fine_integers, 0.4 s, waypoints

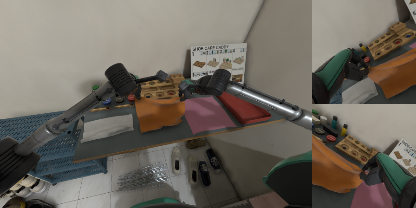R 484 -229 147, 16 11 -98, 99 1 16, 0, tips 16 41 122, 16 56 124, 7 45 63, -10 43 56, -22 42 51. L 486 -25 195, 20 -10 -97, -98 1 -20, 0, tips 17 -39 124, 19 -53 125, 7 -45 63, -10 -43 56, -22 -42 51. Base. Head -12 42. Camera 98 -18 516, 70 -16 -70, -21 -98 1
48419,-22882,14663,21630,22047,2988,0,1613,4052,12243,1618,5623,12395,656,4475,6303,-1008,4307,5618,-2219,4169,5088,48628,-2527,19528,-21424,21795,-3299,0,1725,-3906,12369,1893,-5251,12489,655,-4474,6305,-1024,-4253,5591,-2168,-4169,5107,0,0,0,-2118,7319

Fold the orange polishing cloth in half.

51056,-22843,12267,21587,21902,3098,0,1647,5142,11837,1787,4419,11901,651,4403,6369,-1023,4258,5656,-2177,4197,5125,51477,-2520,17122,-21417,21775,-3337,0,1663,-5374,11802,1900,-3893,11902,651,-4448,6315,-1063,-4204,5587,-2105,-4124,5145,0,-8,-1,-2130,7321
